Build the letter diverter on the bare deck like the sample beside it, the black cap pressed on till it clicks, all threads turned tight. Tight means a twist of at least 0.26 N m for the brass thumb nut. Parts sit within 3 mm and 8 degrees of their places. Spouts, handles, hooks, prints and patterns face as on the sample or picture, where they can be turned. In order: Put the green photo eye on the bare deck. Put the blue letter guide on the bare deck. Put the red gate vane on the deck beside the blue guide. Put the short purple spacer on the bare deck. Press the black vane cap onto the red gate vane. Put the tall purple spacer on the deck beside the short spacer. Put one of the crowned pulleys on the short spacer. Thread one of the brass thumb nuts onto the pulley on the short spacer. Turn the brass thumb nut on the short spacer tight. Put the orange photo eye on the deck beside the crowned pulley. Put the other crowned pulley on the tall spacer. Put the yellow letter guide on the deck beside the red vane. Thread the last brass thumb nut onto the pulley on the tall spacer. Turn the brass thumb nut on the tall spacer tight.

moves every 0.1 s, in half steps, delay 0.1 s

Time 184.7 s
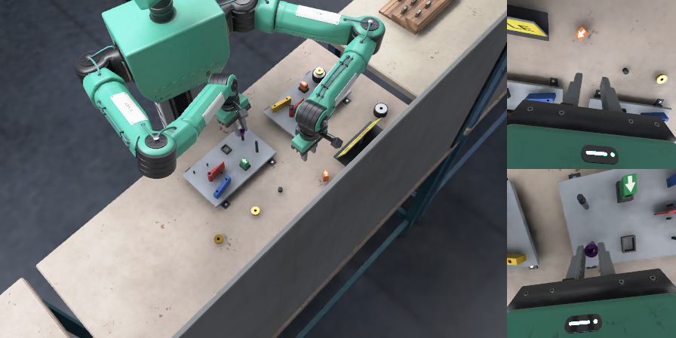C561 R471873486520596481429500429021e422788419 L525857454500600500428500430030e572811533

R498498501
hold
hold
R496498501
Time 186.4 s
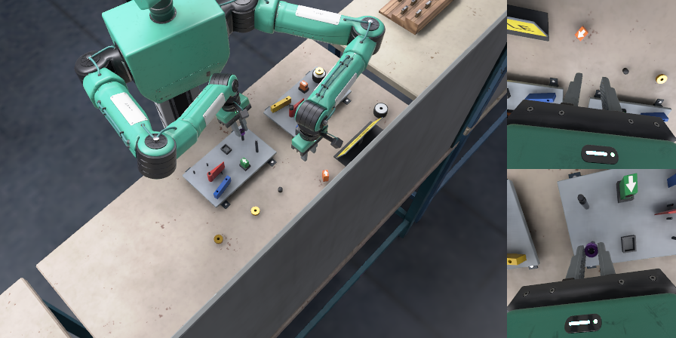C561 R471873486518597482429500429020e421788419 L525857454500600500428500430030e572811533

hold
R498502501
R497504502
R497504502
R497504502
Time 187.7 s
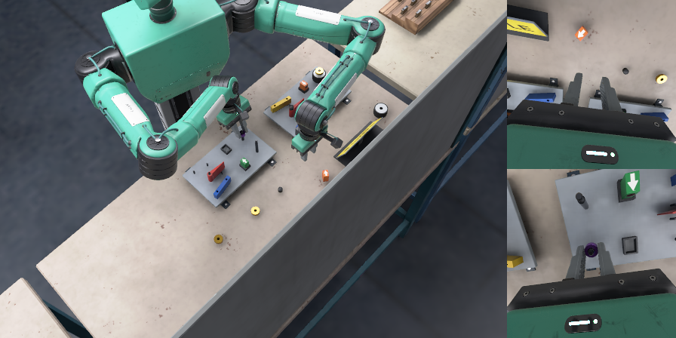C561 R471875486518597482429500429020e422790419 L526857454500600500428500430030e572811533

R497504502
hold
R497502502
R497504502
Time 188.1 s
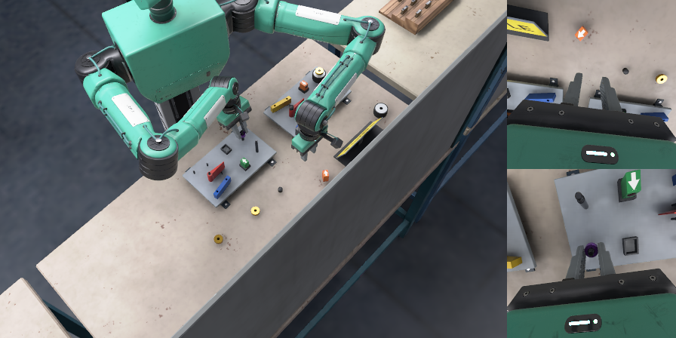C561 R471876486518597482429500429020e422790419 L526857454500600500428500430030e572811533

hold
R497502502
R497504502
R497504502
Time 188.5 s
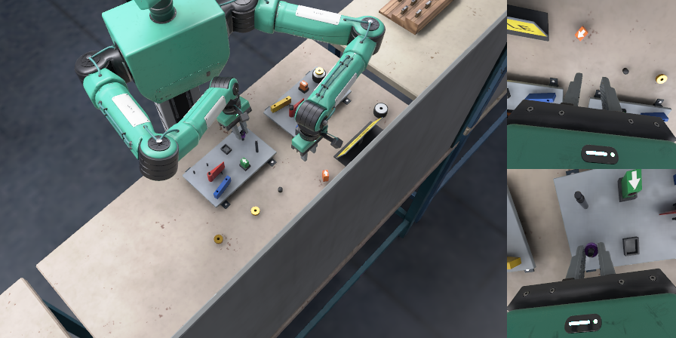C561 R471877486518597482429500429020e422791419 L526857454500600500428500430030e572811533

R497502502
R497502502
R497502502
R497502502
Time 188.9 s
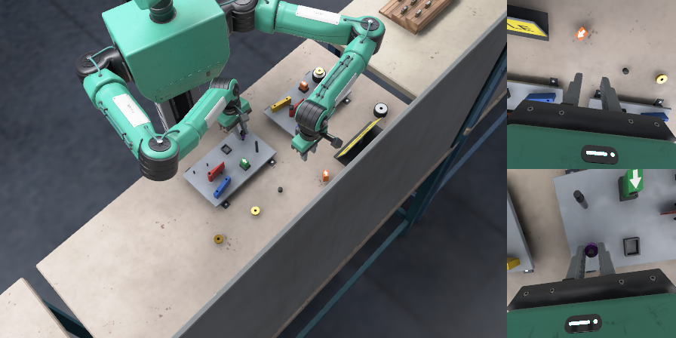C561 R471878486518597482429500429020e423791419 L526857454500600500428500430030e572811533

R497502502
R497502502
R497504502
hold
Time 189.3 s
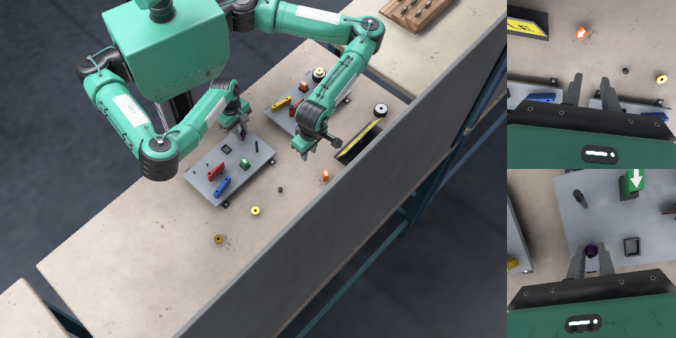C561 R471879486518597482429500429020e423792419 L526857454500600500428500430030e572811533

R497502502
R497504502
hold
R497502502
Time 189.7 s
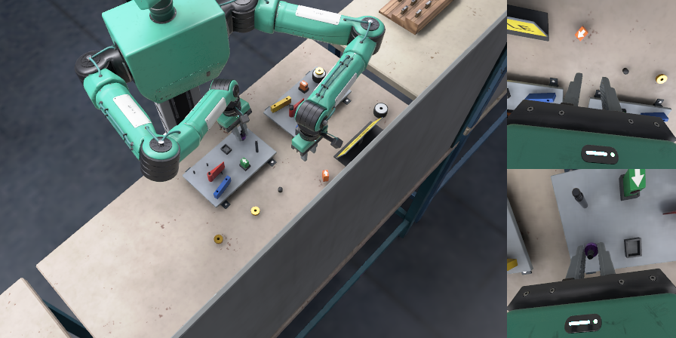C561 R471880486518597482429500429020e423793419 L526857454500600500428500430030e572811533

R497502502
R497502502
R497502502
R497502502
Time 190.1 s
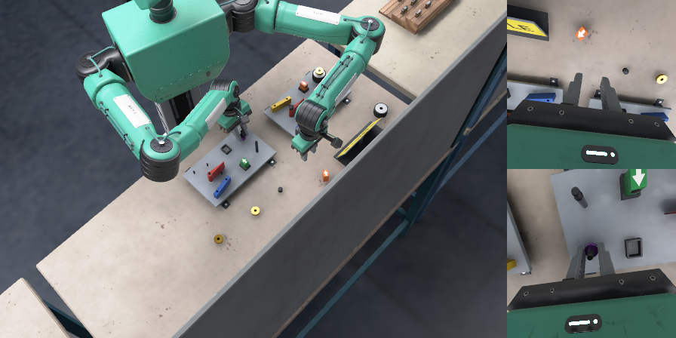C561 R471880486518597482429500429020e423793419 L526857454500600500428500430030e572811533

R497502502
R497502502
R497502502
R497502502
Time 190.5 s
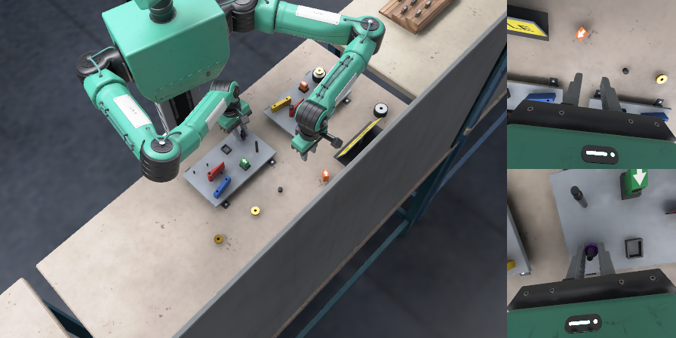C561 R471881486518597482429500429020e423793419 L526857454500600500428500430030e572811533

R497502502
R497502502
R497502502
R497502502
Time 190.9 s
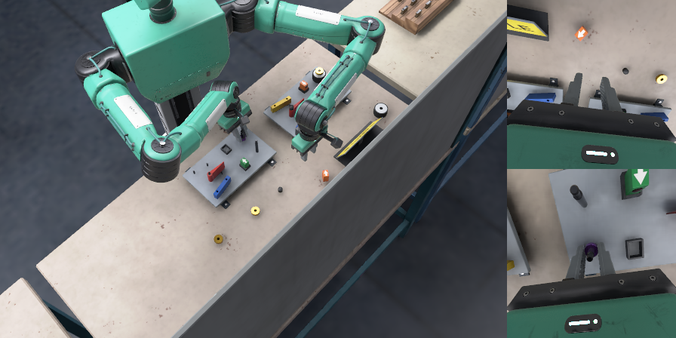C561 R471881486518597482429500429020e423794419 L526857454500600500428500430030e572811533

R497502502
R497502502
hold
R497502502
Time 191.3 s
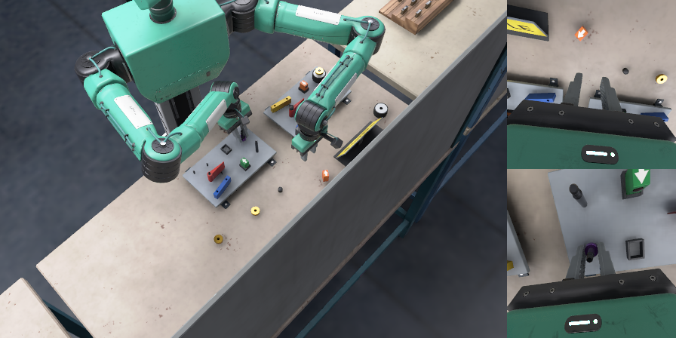C561 R471882486518597482429500429020e423794419 L526857454500600500428500430030e572811533

hold
R497502502
hold
R497502502
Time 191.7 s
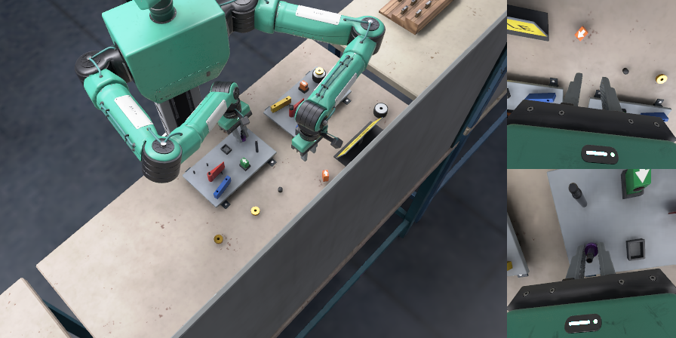C561 R471883486518597482429500429020e423795419 L526857454500600500428500430030e572811533

hold
R497502502
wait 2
R497504502
hold
R497504499
hold
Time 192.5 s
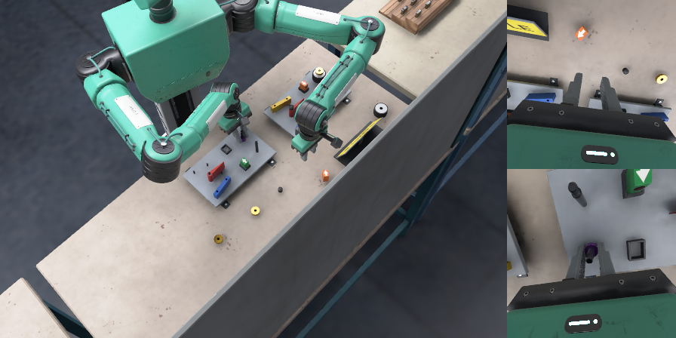C561 R471883486519597482429500429020e423795419 L525857454500600500428500430030e572811533

hold
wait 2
R499504498
hold
R494504499
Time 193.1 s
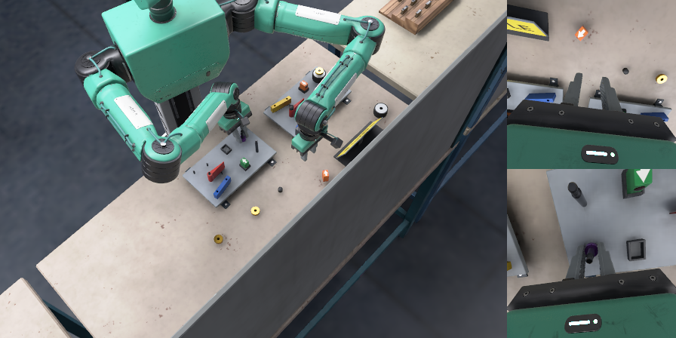C561 R471883486518597482430500429020e423795419 L525857454500600500428500430030e572811533

R496502501500500500500
R498504501
R497504502
R498504504
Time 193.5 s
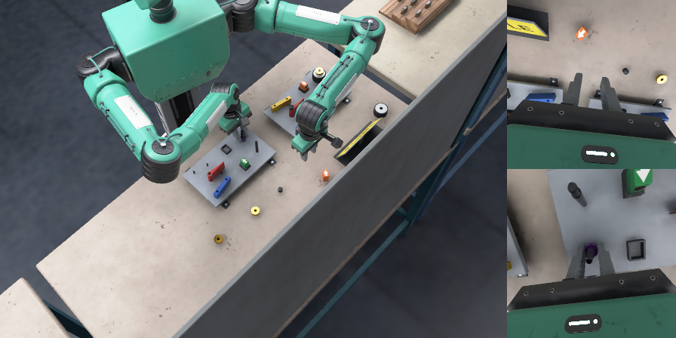C561 R471883486518597482430500429020e423795419 L525857454500600500428500430030e572811533

R499502503
R501504502
hold
R500502500
